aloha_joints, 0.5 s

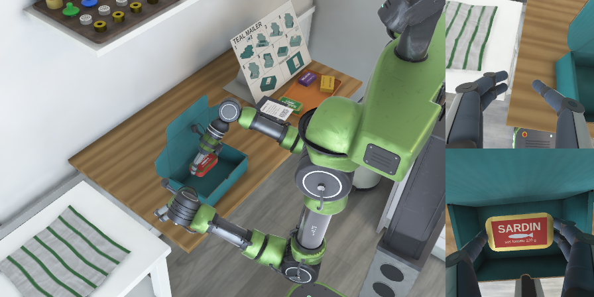R joints -20 16 93 33 -83 108, 588 12 972, 25 -1 -97, 0 -100 1, 100, tips 0 -59 146, 12 59 147, -12 58 147. L joints 18 -4 116 49 -89 67, 546 259 998, 62 0 -78, 0 -100 0, 40, tips 0 29 146, 12 -28 147, -12 -27 147. Torso joints 716. Base. Camera -154 925 2221, 41 -57 -71, -81 -59 0
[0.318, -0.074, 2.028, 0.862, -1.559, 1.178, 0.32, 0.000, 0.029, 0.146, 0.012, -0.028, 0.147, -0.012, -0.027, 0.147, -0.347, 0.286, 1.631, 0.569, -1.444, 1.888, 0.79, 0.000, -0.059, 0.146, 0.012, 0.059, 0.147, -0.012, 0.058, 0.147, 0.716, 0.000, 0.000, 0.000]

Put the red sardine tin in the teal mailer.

[0.318, -0.074, 2.028, 0.863, -1.559, 1.177, 0.32, 0.000, 0.029, 0.145, 0.012, -0.028, 0.147, -0.012, -0.027, 0.147, -0.340, 0.274, 1.459, 0.597, -1.290, 1.778, 0.67, 0.000, -0.043, 0.147, 0.012, 0.045, 0.148, -0.012, 0.045, 0.148, 0.716, 0.000, 0.000, 0.000]
